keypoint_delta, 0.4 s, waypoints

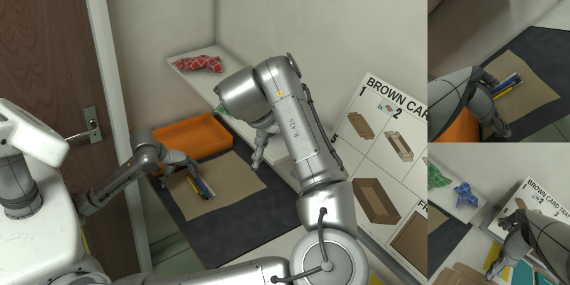R 134 610 697, 0 100 0, 86 0 51, 104, tips 9 -10 133, 25 112 135, 7 113 135, -11 113 131. L -126 1035 1044, 0 100 0, -87 0 -50, 104, tips 9 9 133, 25 -111 135, 6 -112 136, -12 -107 132. Base. Camera 1108, 0 64 77, 100 1 0

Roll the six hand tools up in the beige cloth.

R500500500 L500506500514501508486500492t502488501i500507500m500508500r501505499 B500500500
